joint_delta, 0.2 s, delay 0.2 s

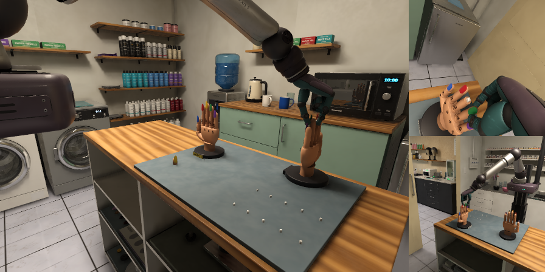R joints -6 62 -32 72 10 18 33, 712 -198 199, 3 -3 -100, 71 -70 4, 4, tips 15 34 123, 16 63 126, 7 44 63, -10 43 56, -22 42 51. Torso joints 879. Base. Camera 92 -463 333, 61 74 -29, 77 -64 0

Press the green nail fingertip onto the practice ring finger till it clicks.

R552379619602459447346512t500491501i499506500m499499509r500498508l501498505 B500500500
